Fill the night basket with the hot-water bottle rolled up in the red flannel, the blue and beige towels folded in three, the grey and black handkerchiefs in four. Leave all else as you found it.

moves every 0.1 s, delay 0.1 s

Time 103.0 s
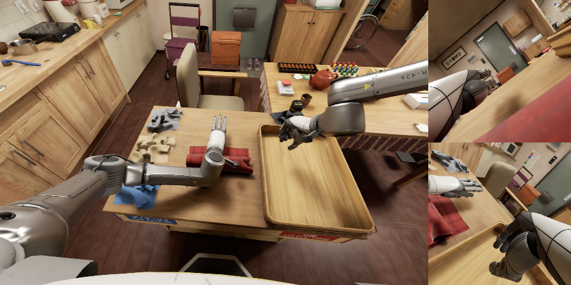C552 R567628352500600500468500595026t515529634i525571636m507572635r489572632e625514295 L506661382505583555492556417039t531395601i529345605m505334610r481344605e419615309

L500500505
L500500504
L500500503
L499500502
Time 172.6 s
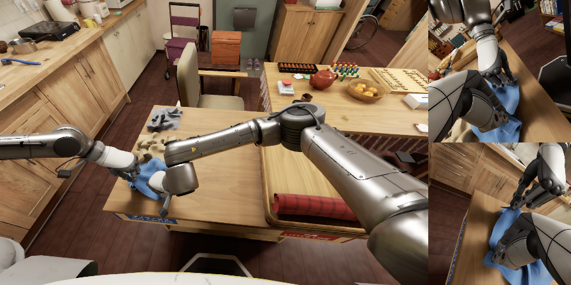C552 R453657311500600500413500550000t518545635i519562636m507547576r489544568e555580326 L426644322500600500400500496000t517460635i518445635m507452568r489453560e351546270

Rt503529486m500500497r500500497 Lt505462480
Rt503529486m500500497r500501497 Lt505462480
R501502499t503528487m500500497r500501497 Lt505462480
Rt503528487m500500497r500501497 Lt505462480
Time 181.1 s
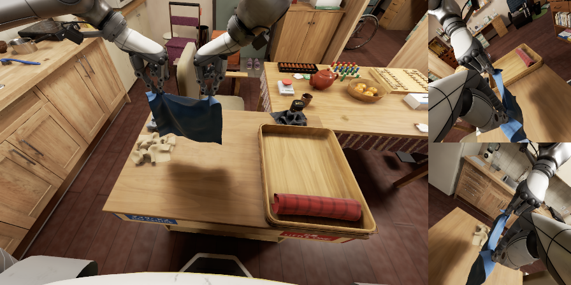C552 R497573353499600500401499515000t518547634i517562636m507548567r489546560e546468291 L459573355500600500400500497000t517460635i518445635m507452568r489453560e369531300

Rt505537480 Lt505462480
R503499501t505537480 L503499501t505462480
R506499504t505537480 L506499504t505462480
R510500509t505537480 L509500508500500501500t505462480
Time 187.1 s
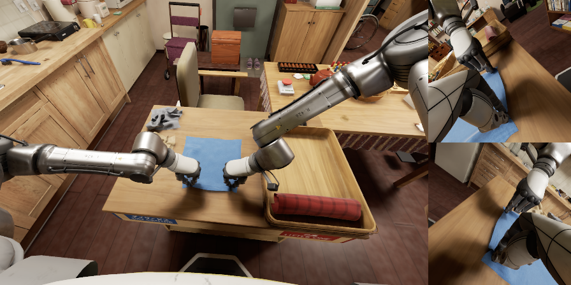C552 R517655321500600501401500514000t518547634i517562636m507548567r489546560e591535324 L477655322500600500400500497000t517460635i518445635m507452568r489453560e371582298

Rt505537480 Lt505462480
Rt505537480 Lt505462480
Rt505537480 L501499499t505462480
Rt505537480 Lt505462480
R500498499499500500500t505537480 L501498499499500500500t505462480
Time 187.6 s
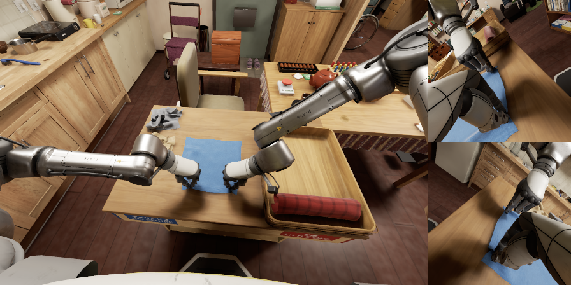C552 R517656320500600501401500514000t518547634i517562636m507548567r489546560e592536324 L477656322500600500400500497000t517460635i518445635m507452568r489453560e371582298

R500495500498500500500t505537480 L501495500498500500500t505462480
R500492501497500500500t505537480 L500492502497500500500t505462480
R500490502495501501500t505537480 L500490503496500500500t505462480
R500488503494501501500t505537480 L501488504495499500500t505462480
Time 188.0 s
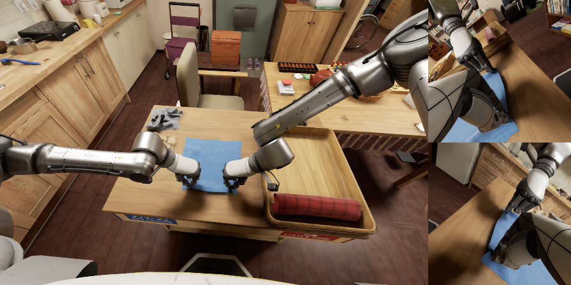C552 R517653320500600497401500514000t518547634i517562636m507548567r489546560e588530325 L477653322500600496400500497000t517460635i518445635m507452568r489453560e372579300

R500487505493500501500t505537480 L502487506493499500500t505462480
R500486507492500501500t505537480 L501487508492500500500t505462480
R500486508491500501500t505537480 L501486509492500500500t505462480
R501487509491500501500t505537480 L501487510492500500500t505462480
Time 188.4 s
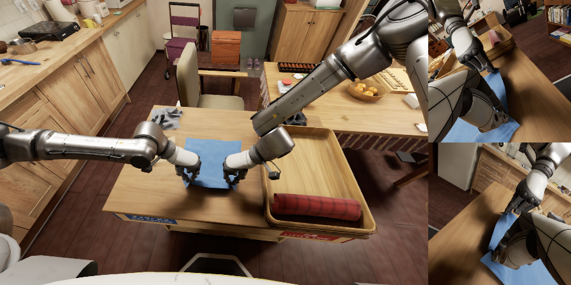C552 R516648323498599486401500515000t518547634i517562636m507548567r489546560e576519325 L477648325500599486400500497000t517460635i518445635m507452568r489453560e374572305

R502488510492500501500t505537480 L501488510492500500500t505462480
R502490511493500501500t505537480 L502488512492500500500t505462480
R502491512493500502500t505537480 L502489513492500500500t505462480
R502492513492500502500t505537480 L502491513492500500500t505462480
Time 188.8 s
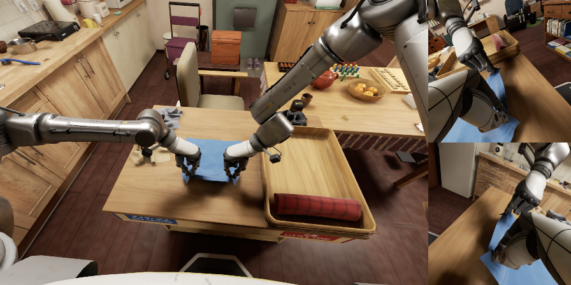C552 R517643327496597474401500515000t518547634i517562636m507548567r489546560e567515325 L478643330501597474400500497000t517460635i518445635m507452568r489453560e377568310

R502493515492500501500t505537480 L502493514492500500500t505461480
R501496515492500501500t505537480 L502496514492500500500t505461480
R502499515492500501500t505537480 L502498515492500500500t505462480
R502501515492500501500t505537480 L501500516492500501500t505462480e516504512
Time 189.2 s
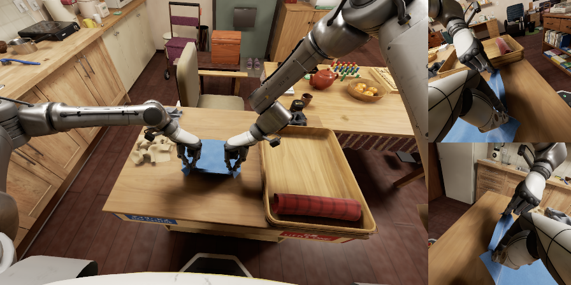C552 R517641334495592462401500515000t518547634i517562636m507548567r489546560e562517326 L478641336502593462400500497000t517460635i518445635m507452568r489453560e382569313

R503502515493500501500t505537480 L502501515492500500500t505462480e517505512
R502503515493500501500t505537480 L502502515493500500500t505461480
R502503515493500501500t505537480 L502503515493500500500t505461480
R502504514494500501500t505537480 L502504514494500500500t505462480
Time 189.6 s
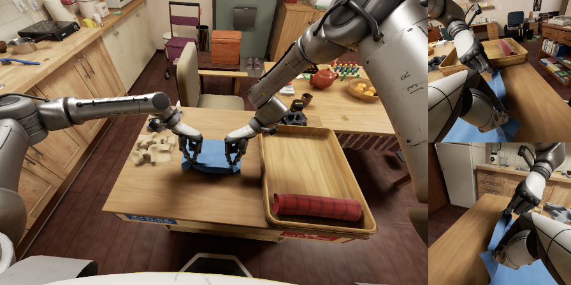C552 R518641340494587452401501514000t518547634i517562636m507548567r489546560e559524328 L478641342502587452400500497000t517460635i518445635m507452568r489453560e388571318

R502506514494500502500t505537480 L502505514494500500500t505462480
R502507514494501502500t505537480 L502506514494500501500t505462480
R502508513495501501500t505536480 L502508513494500501500t505461480
R501509511495500501500t505536480 L501509512495500500500t505461480
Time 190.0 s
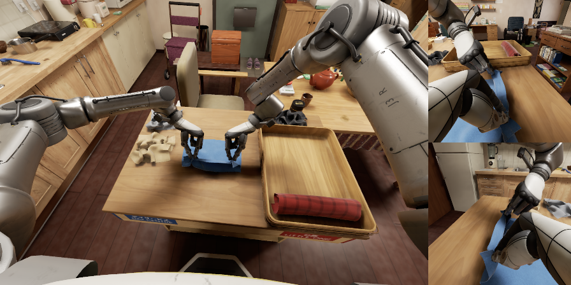C552 R518644346492582443401500515000t518547634i517562636m507548567r489546560e559534330 L479644349502582443400500497000t517460635i518445635m507452568r489453560e396576321

R501510510496500501500t505537480 L501510510496500500500t505462480
R501511509497500500500t505537480 L501511509497500500500t505462480
R501511507497500500500t505537480 L501511507498500500500t505462480
R501510505498500501500t505537480 L501510506498500500500t505461480
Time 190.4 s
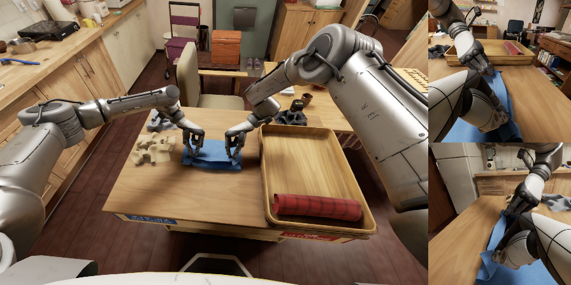C552 R518649351491578438401501515000t518547634i517562636m507548567r489546560e557545330 L479649353502578438400500497000t517460635i518445635m507452568r489453560e402580323

R501509504499500501500t505537480 L501508504t505461480
R501507502499500500500t505536480 L501506502499500501500t505462480
R501505501t505536480 L500505501t505462480
R501503500t505537480 L500503500500500500500t505462480
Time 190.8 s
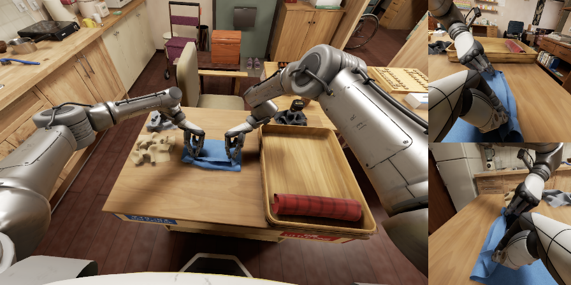C552 R518652353491576436401500514000t518547634i517562636m507548567r489546560e557551330 L479652355502577436400500497000t517460635i518445635m507452568r489453560e406583323

Rt505537480 Lt505461480
Rt505537480 L501499499t505461480
Rt505536480 Lt505462480
Rt505536480 Lt505462480
Rt505537480 Lt505462480
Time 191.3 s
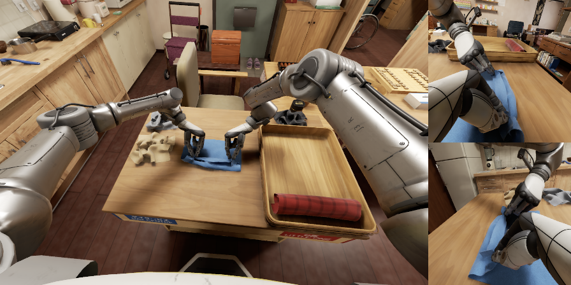C552 R518653353491577436401500514000t518547634i517562636m507548567r489546560e557551330 L479653355502577436400500497000t517460635i518445635m507452568r489453560e406583324

Rt505537480 Lt505461480
Rt505537480 Lt505461480
Rt505536480 Lt505462480
R501499498t505536480 L500499498t505462480
R501499497499500501500t505537480 L500499497499500500500t505462480
R501499496t505537480 L500499496t505461480
R501500495499500500500t505537480 L500500496499500500500t505461480
R500500494499500500500t505536480 L500500495499500500500t505462480
R500500494499500500500t505536480 L500500495498500500500t505462480e505501501
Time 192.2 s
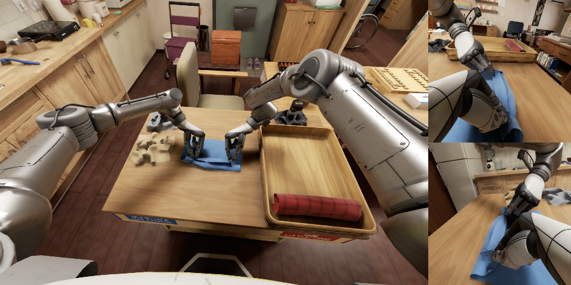C552 R518653352491576435401500514000t518547634i517562636m507548567r489546560e557552330 L479653354502576435400500497000t517460635i518445635m507452568r489453560e406583323

R501500495499500500500t505537480 L500500495t505462480e505499502
R501500495t505537480 L501500496t505462480
R501500496499500501500t505537480 L500499497499500500500t505462480
R501499497t505537480 L500499497t505462480
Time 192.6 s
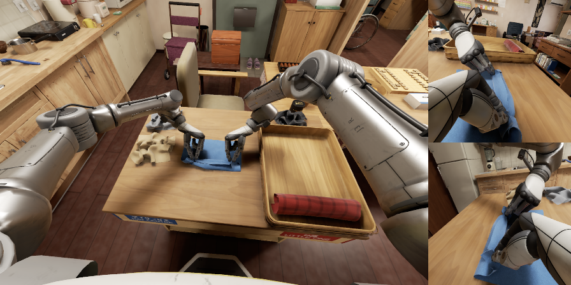C552 R518654350490575434401500514000t518547634i517562636m507548567r489546560e558552330 L479654353502575433400500497000t517460635i518445635m507452568r489453560e406583323

Rt505536480 Lt505462480
Rt505536480 Lt505462480
Rt505537480 Lt505462480
Rt505537480 Lt505462480
Rt505536480 Lt505462481i508537478
Rt502522488i505474487m500500502r500499502 Lt502475489i504524488m500500502r500501502
Rt498495498i501499497m500499508r500498506 Lt499501498i500495499m500502507r500501506
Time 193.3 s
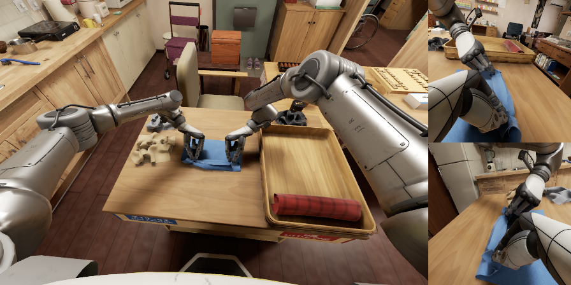C552 R519654350490574434401499515000t518546634i517562636m507548568r489546561e558552330 L479654352502574433400500497000t517460635i518445636m507452568r489454561e406583323

Rt496475500i499518499m500500508r500497508 Lt497519500i498476500m500501508r500503510
Rt496473500i499522500m500499509r500499506 Lt496522500i497472500m500500507
Rr500500505 Lt497518500m500499504
Rt499493500i500506501m500499504r500500503 Lt499506500i499493500
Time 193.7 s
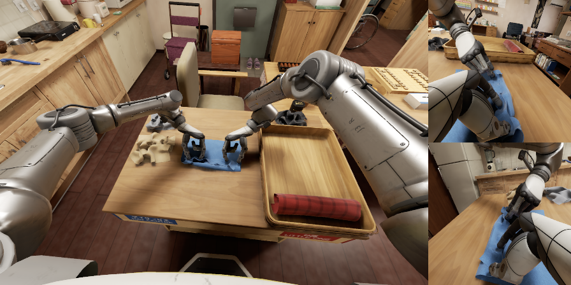C552 R519654350490574434401500514027t514521634i516582635m507547579r489544569e558552330 L479654352502574433400500497028t514480634i516418635m507453578r489457571e406583323

Lm500500503
Ri500499500 Li500501500
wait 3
R501497501501500499500 L500497501502501500500
R501495505503501499500 L499495504503501500500
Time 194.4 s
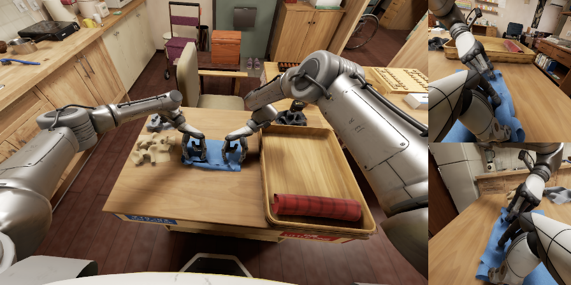C552 R519654350490574434401500514028t513520634i516582635m507547580r489543571e558552330 L479654353502574433400500497029t513481634i516418635m507453580r489457571e406583323

R501493508505500499500 L499492508504500500500
R501491510506500499500 L499490510506500500500
R501488511509500499500 L498488511510500500500
R502487512511500498500 L498487512512500501500
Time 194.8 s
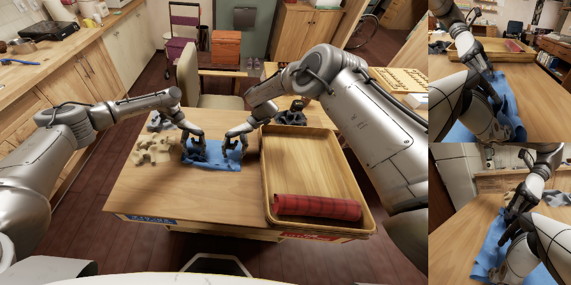C552 R519651355491579440401500515028t513520634i516582635m507547580r489543571e558546330 L478651357502579439400500498029t513481634i516418635m507453580r489457571e404580324

R501486511513500498500 L497486511513500501500
R501487509513500498500e496477498 L498488509513500500500
R501489509513500498500 L498489508513500500500
R501491509513500498500 L498490509513500500500
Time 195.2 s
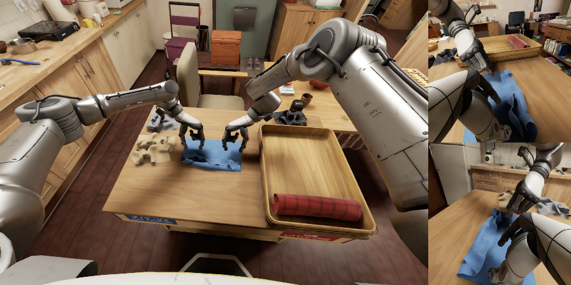C552 R519647360494589456401500515028t513520634i516582635m507547580r489543571e557535330 L476647363501589455400500498029t513481634i516418635m507453580r489457571e398574323

R502492508513500498500 L499492509513500500500
R501494508513499498500 L500494509514500500500e493491499
R501495509513499498500 L500496509514501500500
R502496509513499498500 L500496509513501500500
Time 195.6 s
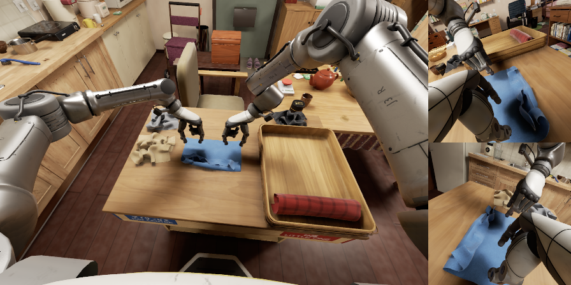C552 R519644365496596474401500514028t513520634i516582635m507547580r489543571e557527328 L476644368500597474400500498029t513481634i516418635m507453580r489457571e394570321

R502496509513498498500 L500497508512502500500
R502497508511498498500 L500497508512502500500
R501497506510498499500 L501498506510502500500
R501498505508498499500 L501498505508502500500
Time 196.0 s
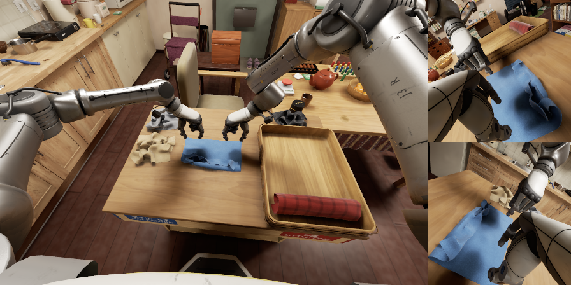C552 R520643370500600491401501512028t513520634i516582635m507547580r489543571e559523327 L475643373500600492400500501029t513481634i516418635m507453580r489457571e391569320

R502499504506498499500 L501498504506501500500
R501500502504499500500 L500499502505501500500
hold
R501499499501500500500 L501499499
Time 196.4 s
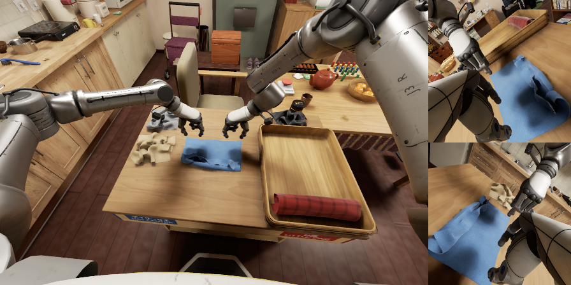C552 R520643373500600499401500510028t513520634i516582635m507547580r489543571e560522327 L475643375500600500400500503029t513481634i516418635m507453580r489457571e390569319

L501499499
hold
hold
R500501500 L501501500
R500503502500499500500 L501503502
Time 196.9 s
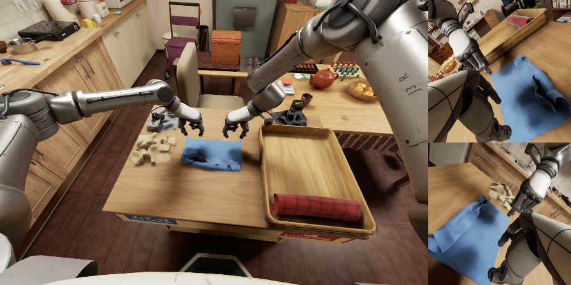C552 R520643373501600500401501510028t513520634i516582635m507547580r489543571e560523327 L476643375500600500400500503029t513481634i516418635m507453580r489457571e391569320

R500505503 L502505504
R500507504500499501500 L502507505500501500500
R499509505 L502509505
R499511505500499500500 L502511505
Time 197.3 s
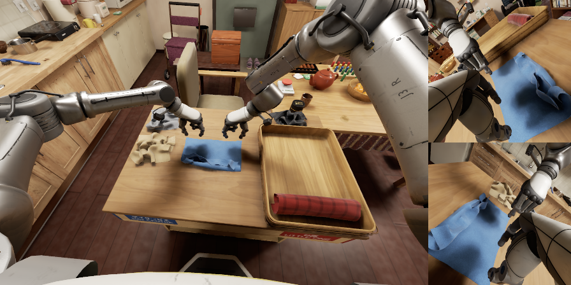C552 R520646375500600500400500508028t513520634i516582635m507547580r489543571e559527328 L476646378500600500400500504029t513481634i516418635m507453580r489457571e393572321

R500512504501499500500 L502512504
R500512502 L501512503
R501512500 L501512502
R501512500 L501512500e509506504
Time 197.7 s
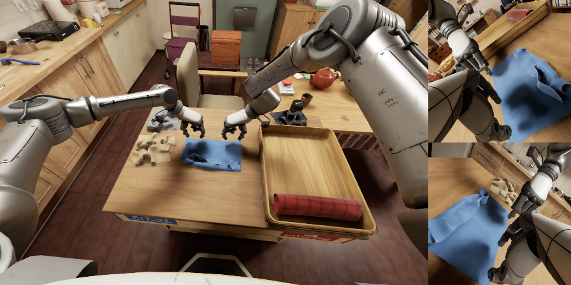C552 R519652377500600500400500507028t513520634i516582635m507547580r489543571e558533329 L476652380500600500400500504029t513481634i516418635m507453580r489457571e396576321

R501511500 L501511500
R501508500 L501508500
R501506499 L500506499
R500504498 L500504499
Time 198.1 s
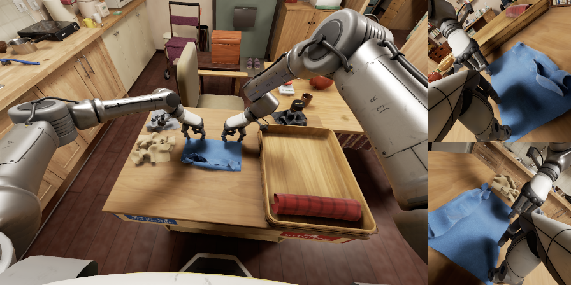C552 R520656377500600500400500508028t513520634i516582635m507547580r489543571e558537330 L476657380500600500400500504029t513481634i516418635m507453580r489457571e397577321

hold
hold
hold
Rt500502500i500499500 Lt500498500i500502500
R499501499t501505500i500496500 L502501498t501495500i500505500
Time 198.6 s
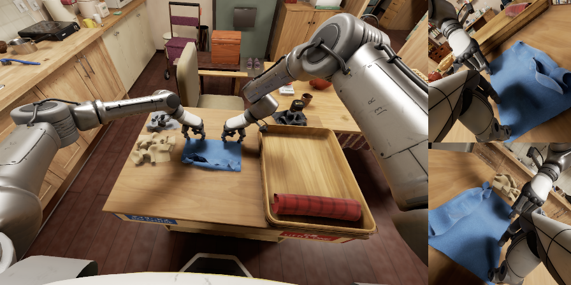C552 R519657377500600500400500508028t513520634i516581635m507547580r489543571e558538330 L476657381500600500400500504029t513480634i516418635m507453580r489457571e398577322

R498502499 L504502498
R497502499t501505500i500496500 L504502498t501495500i500505500
R497502500t501504500i500496500 L504502499t501495500i501505500
R497502500t501504500i500496500 L505502499t501495500i501505500
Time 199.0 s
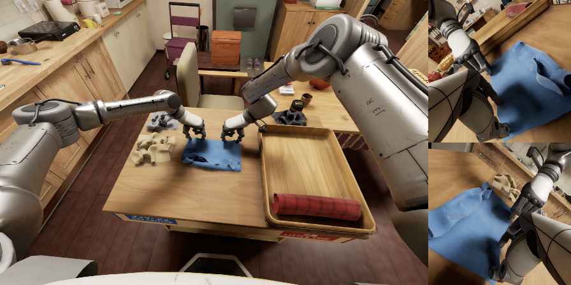C552 R518657378500600501400500508022t514524634i516576635m507547580r489543571e557538331 L478657381500600500400500504021t514475634i516423635m507453580r489457571e399578322

R497502499t501505500i500496500 L505502498t501495500i500505500
R496501499i500497500 L504502498t501495500i500504500
R496501499t501505500i500497501 L504502498t501495500i500504500
R497502499t501505500i500497501 L504502498t501495500i500504500
